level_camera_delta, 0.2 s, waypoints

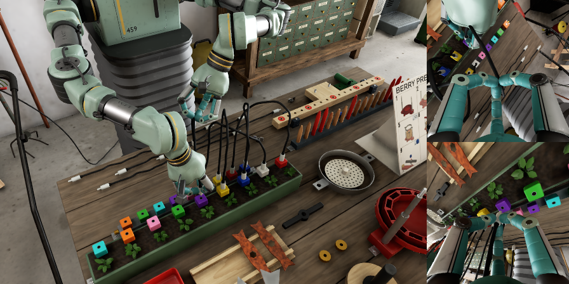R -36 653 498, 26 95 14, -81 14 57, 7, tips 0 -12 144, 10 5 144, -10 7 144. L -51 522 621, -40 88 -24, -88 -44 -16, 2, tips 0 11 132, 6 -4 132, -5 -6 131. Base. Camera 802, 0 70 72, 100 0 0

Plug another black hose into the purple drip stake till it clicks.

R500502501500500501517t500525483i469482473m531482473 L500500500501500501498t500493496i493505494m506506494 B500500500
